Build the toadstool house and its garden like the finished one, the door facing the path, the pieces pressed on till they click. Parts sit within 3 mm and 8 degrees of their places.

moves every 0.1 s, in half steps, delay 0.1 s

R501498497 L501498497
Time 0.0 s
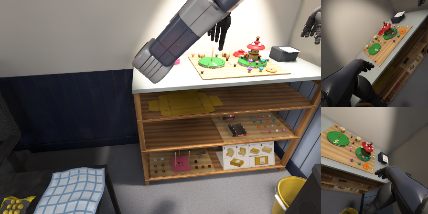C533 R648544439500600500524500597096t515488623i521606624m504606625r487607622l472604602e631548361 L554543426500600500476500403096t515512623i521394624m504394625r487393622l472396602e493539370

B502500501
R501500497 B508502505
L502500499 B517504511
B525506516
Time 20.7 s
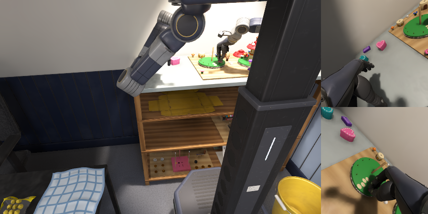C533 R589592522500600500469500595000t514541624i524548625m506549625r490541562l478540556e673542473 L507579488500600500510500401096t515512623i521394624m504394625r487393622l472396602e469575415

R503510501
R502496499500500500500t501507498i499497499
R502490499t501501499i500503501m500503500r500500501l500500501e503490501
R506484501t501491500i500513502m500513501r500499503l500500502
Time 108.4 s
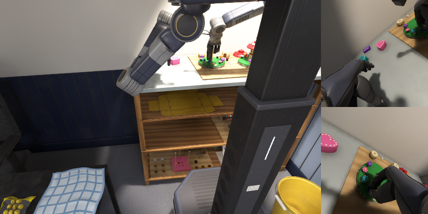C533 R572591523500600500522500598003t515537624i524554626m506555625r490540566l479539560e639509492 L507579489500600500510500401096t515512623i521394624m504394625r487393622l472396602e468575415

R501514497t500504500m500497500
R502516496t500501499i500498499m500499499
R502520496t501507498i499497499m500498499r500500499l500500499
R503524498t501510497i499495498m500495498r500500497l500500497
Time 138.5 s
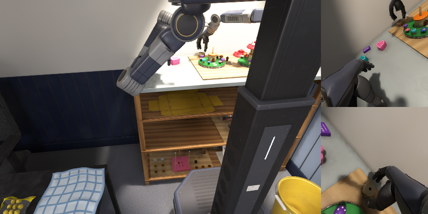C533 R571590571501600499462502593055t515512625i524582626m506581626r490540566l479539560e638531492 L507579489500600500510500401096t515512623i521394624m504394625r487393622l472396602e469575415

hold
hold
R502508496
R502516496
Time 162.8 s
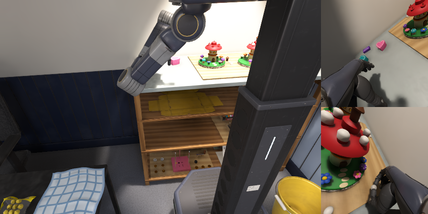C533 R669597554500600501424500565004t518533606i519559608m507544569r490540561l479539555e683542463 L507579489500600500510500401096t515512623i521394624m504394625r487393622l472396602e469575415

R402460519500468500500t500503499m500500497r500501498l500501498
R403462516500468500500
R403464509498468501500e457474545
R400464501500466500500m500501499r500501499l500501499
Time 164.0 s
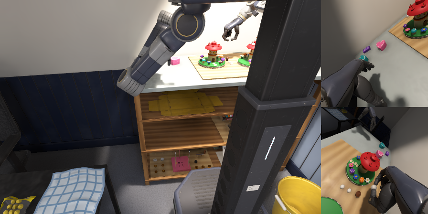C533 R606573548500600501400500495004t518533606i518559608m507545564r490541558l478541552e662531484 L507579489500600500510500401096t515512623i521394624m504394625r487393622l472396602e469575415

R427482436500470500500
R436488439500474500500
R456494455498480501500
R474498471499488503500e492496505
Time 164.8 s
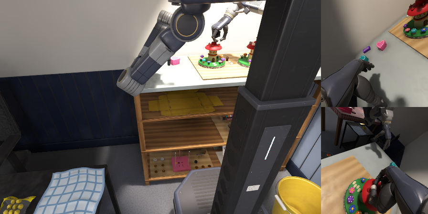C533 R585570531500600500406500466004t518533606i518559608m507545564r490541558l478541552e658531486 L507579489500600500510500401096t515512623i521394624m504394625r487393622l472396602e469575415

hold
R502500499501500504500
R502504499503500508500
R504506499503500512500
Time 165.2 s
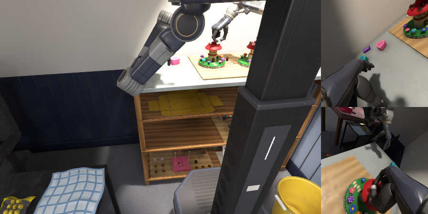C533 R585570531499600500406499466004t518533606i518559608m507545564r490541558l478541552e658532486 L507579489500600500510500401096t515512623i521394624m504394625r487393622l472396602e469575415

R506506498504500517500
R504508499504500514500
R503512498503500508500
R501514497
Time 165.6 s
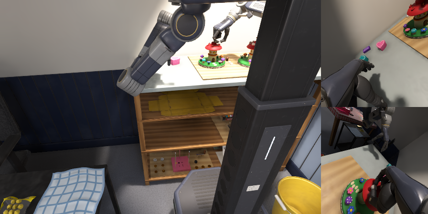C533 R586572532488599503407490466004t518533606i518559608m507545564r490541558l478541552e661537483 L507579489500600500510500401096t515512623i521394624m504394625r487393622l472396602e469575415

R502512499
R502508499
hold
hold
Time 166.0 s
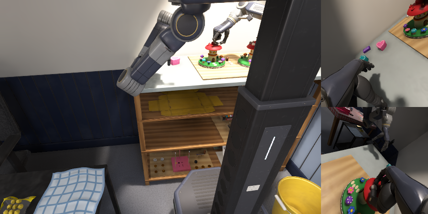C533 R586574531487599504407489466004t518533606i518559608m507545564r490541558l478541552e661539483 L507579489500600500510500401096t515512623i521394624m504394625r487393622l472396602e469575415

Ri501495497r499501499
R502498499
hold
hold
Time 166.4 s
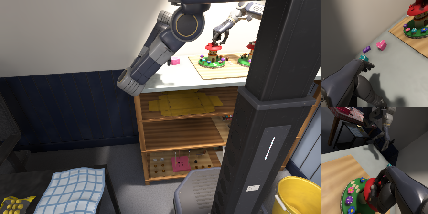C533 R585574532487599503407489466004t518533606i518559608m507545564r490542557l478541552e661539483 L507579489500600500510500401096t515512623i521394624m504394625r487393622l472396602e469575415

hold
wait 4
Rt501502499
Rt500501500i500497499
R503500498t500499500i500501500
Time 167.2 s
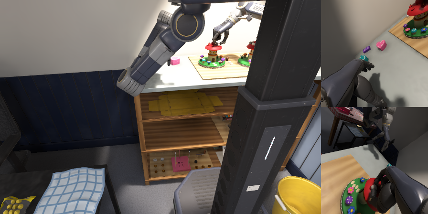C533 R585574532487599504407489466004t518533606i518559608m507545564r489542557l478541552e661539483 L507579489500600500510500401096t515512623i521394624m504394625r487393622l472396602e469575415

Rt500498500i500502500
Rt500497500i500503500
Rt500496500i500503499
Ri500503499
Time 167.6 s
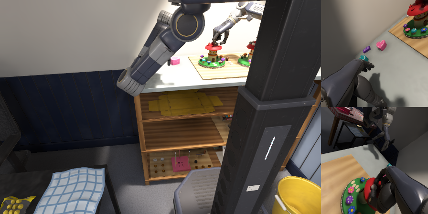C533 R586574532487599504407489466007t518532606i518562609m507545564r489542557l478541552e661539483 L507579489500600500510500401096t515512623i521394624m504394625r487393622l472396602e469575415

hold
Rm500499503r500500502l500500502
Rm500499506r500499504
R501498497m500499507l501497504
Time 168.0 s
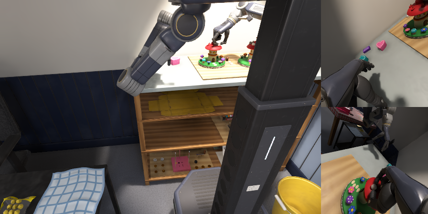C533 R586574532487599504407489466011t518529606i518565608m507544565r489542557l478541552e661539483 L507579489500600500510500401096t515512623i521394624m504394625r487393622l472396602e469575415

R501494497499500496500m500500506r501497504l501499503
R499490498498500489500t500501500i500499500m500500505r500499505l501498505
R496488498496500486500t500505500i500495500r500500505
R496486498496500486500
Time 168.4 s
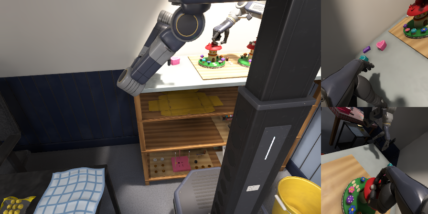C533 R586573532491600503406492466011t518529606i518565608m507543573r490539563l479539557e660537484 L507579489500600500510500401096t515512623i521394624m504394625r487393622l472396602e469575415

R499488498498500489500i500495500
R501492497500500493500t500502500i501495500
R502498499499500496500i501495500
Rt500502500i501495500
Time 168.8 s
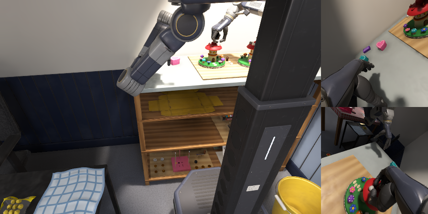C533 R586571532499600501406500466003t518534606i518559608m507543574r490540566l479539559e658533486 L507579489500600500510500401096t515512623i521394624m504394625r487393622l472396602e469575415

R501504497t499503500i500495500
R501510497i500495500
R501512497t500503500
R501514497t500503500
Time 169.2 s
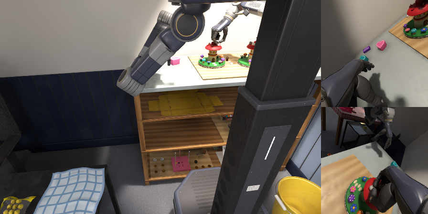C533 R586573531500600500406500466000t517536606i519553608m507543575r490540566l479539559e657534486 L507579489500600500510500401096t515512623i521394624m504394625r487393622l472396602e469575415

R502518499t500503500
R502520499t500504500
R502522499
hold
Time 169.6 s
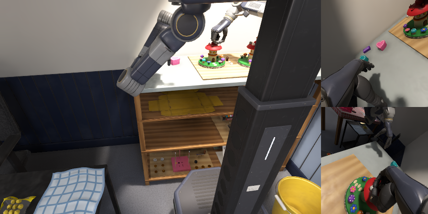C533 R585573531500600501406500466000t517537606i519552607m507543575r490540566l479539559e657534486 L507579488500600500510500401096t515512623i521394624m504394625r487393622l472396602e469575415

hold
R502508499
R502498496500500500500t501497501i499509502
R502492496t501487502i498518501
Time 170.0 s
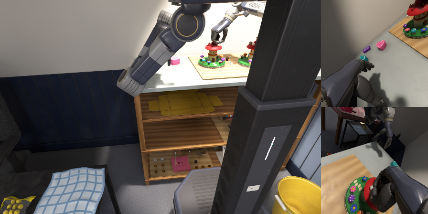C533 R585573531500600500406500466000t517538606i519552607m507543575r490540566l479539559e657534486 L507579489500600500510500401096t515512623i521394624m504394625r487393622l472396602e469575415

R506488494t501485502i498520500e508490497
R521492481500502500500t500491501i499510499
R541502468500506500500t500499499i500501500
R563514457500510500500i500497500
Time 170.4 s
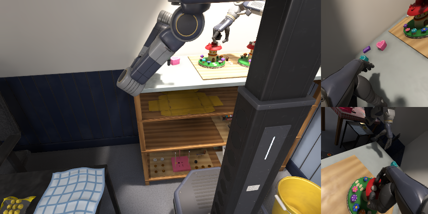C533 R589572529500600500405500467017t518525608i517570607m507543575r490540566l479539559e660534485 L506579489500600500510500401096t515512623i521394624m504394625r487393622l472396602e469575415

R579522449500512500500i500497500e576526441
R585526447500512500500e577524431
R586526449500512500500e568528425
R589528449500514500500e560528420
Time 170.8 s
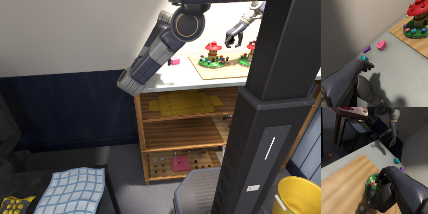C533 R606577518500600501403500476013t518527607i517567608m507543575r490540566l479539559e676539472 L507579489500600500510500401096t515512623i521394624m504394625r487393622l472396602e469575415

R589528454498514501500e552526418
R591528457497512499500e543522419
R594528460499512498500e534520420
R595526466499514498500e529516424
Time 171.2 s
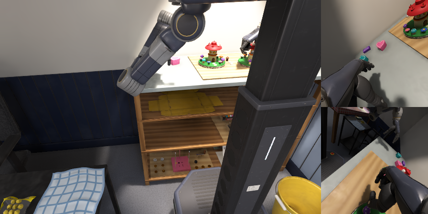C533 R626584508500600501401500487013t518527607i517567608m507543575r490540566l479539559e688545452 L507579489500600500510500401096t515512623i521394624m504394625r487393622l472396602e469575415

R596526471499514498500e522512428
R597524477500514500500e516508437
R599522480500512500500e512506445
R602522484499512498500e508502454
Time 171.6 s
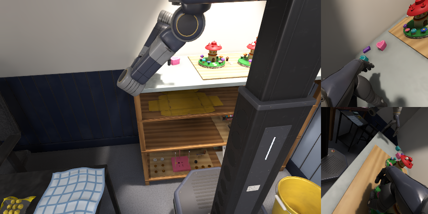C533 R648589503499600501400499498013t518527607i517567608m507543575r490540566l479539559e694548435 L507579489500600500510500401096t515512623i521394624m504394625r487393622l472396602e469575415

R599522488499514498500e506500465
R593524489499512498500e504500473
R583526491499510498500e502500484
R556524494499508498500e500500493
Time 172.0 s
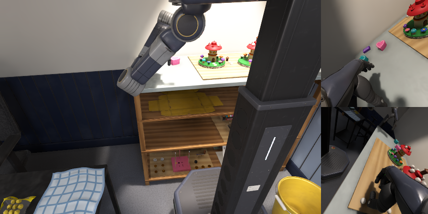C533 R670595500500600500400500507013t518527607i517567607m507543575r490540566l479539559e695549427 L507579489500600500510500401096t515512623i521394624m504394625r487393622l472396602e469575415

R528520496
R511510498
R502502499502500499500
hold
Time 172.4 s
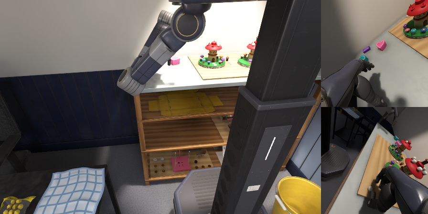C533 R676599499500600500400500510013t518527607i517567607m507543575r490540566l479539559e695549426 L507579489500600500510500401096t515512623i521394624m504394625r487393622l472396602e469575415

hold
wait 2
R497506499
R497516499
R497524499
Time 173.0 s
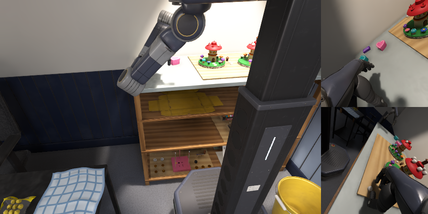C533 R676599500500600500400500510013t518527607i517567607m507543575r490540566l479539559e695550426 L507579489500600500510500401096t515512623i521394624m504394625r487393622l472396602e469575415

R499528498500502500500
R499522498
R499514498500500500500
R499506498
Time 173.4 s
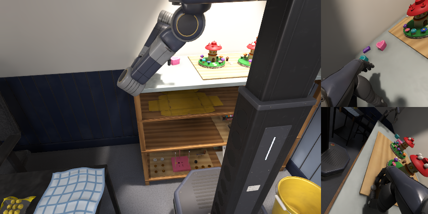C533 R676605500500600500401500511013t518527607i517567607m507543575r490540566l479539559e693553426 L507579489500600500510500401096t515512623i521394624m504394625r487393622l472396602e469575415

hold
hold
Rt500503499i501495500
hold
Rt500503500
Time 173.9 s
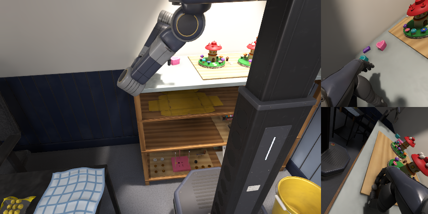C533 R676606500500600500401500510012t518527607i518566608m507543575r490540566l479539559e693553426 L507579489500600500510500401096t515512623i521394624m504394625r487393622l472396602e469575415

Rt500503500i500495500
Ri500495500
Rt500503500
Rt500499500i500500499
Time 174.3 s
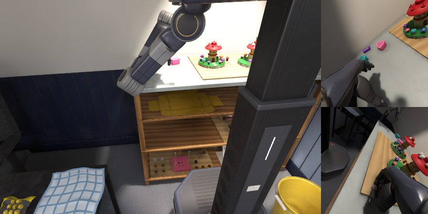C533 R676606500500600500401500510005t518531606i518560608m507543575r490540566l479539559e693553426 L507579489500600500510500401096t515512623i521394624m504394625r487393622l472396602e469575415

Rt500502498i500498498m500500498r500500498l500501499
R499500498m500500497r500500497l501500497
Rt500504498i500496499
R499494498m500500497r500500497l501501497
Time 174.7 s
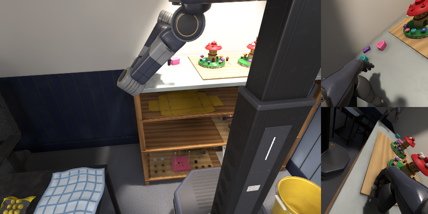C533 R676606500500600500401500510005t518532606i518559607m507543573r490540565l479539558e693553426 L507579489500600500510500401096t515512623i521394624m504394625r487393622l472396602e469575415

R496482498t500502500i501496499m500500497r500500497l501500497
R484470498500502500500i501495498m500500497
R464464500500504500500m500500497r500500497l500500498e506488494
R441464501500506500500e504492495
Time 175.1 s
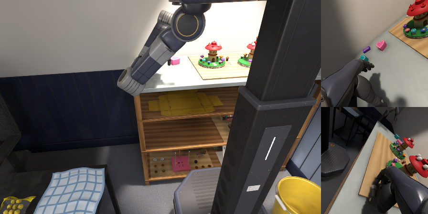C533 R674603500500600500401500511004t518533606i518559608m507543569r490540561l479539555e694552426 L507579489500600500510500401096t515512623i521394624m504394625r487393622l472396602e469575415

R418466503500508500500m500500497r500501498l500501499e500502500
R405470505501508502500e497506507
R402474507501508502500e495506515
R404474510500510500500m500501498r500501499l500501499e495504525
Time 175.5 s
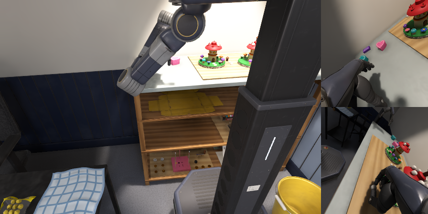C533 R658595501500600500401500516004t518533606i518559608m507544566r490541559l479540553e694552425 L507579489500600500510500401096t515512623i521394624m504394625r487393622l472396602e469575415

R405474512500510500500e496500534
R404474515501510502500e494496542
R405472519501510502500
R407470522500510500500
